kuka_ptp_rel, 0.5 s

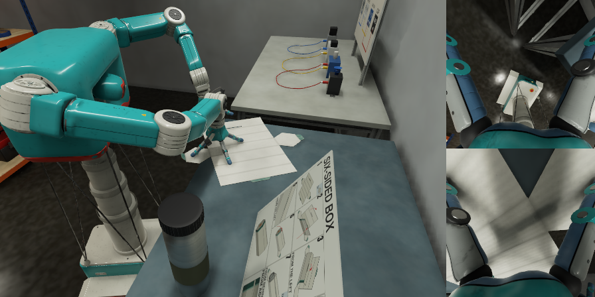R joints 74 13 -77 69 73 -80 -41, 466 3 787, 1 0 -100, -37 93 0, 126, tips 0 -105 99, 105 0 99, 0 105 99, -105 0 99. L joints 83 58 -109 110 -113 50 60, 447 261 785, 20 0 -98, 93 -32 19, 126, tips 0 105 99, 104 0 100, 0 -104 100, -104 0 101. Torso joints 427. Base. Camera 451 -826 1430, 3 80 -60, 100 -6 -2

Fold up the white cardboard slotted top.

R: PTP_REL {A1 -0.21, A2 -0.16, A3 0.12, A4 -0.21, A5 -0.24, A6 -0.03, A7 -0.12}
L: PTP_REL {A1 4.68, A2 -2.66, A3 0.63, A4 -3.83, A5 14.81, A6 5.64, A7 -8.83}
L: SET_ring({ring_x -1.6, ring_y 0.0, ring_z -1.2})
SET_torso({t1 1.2})
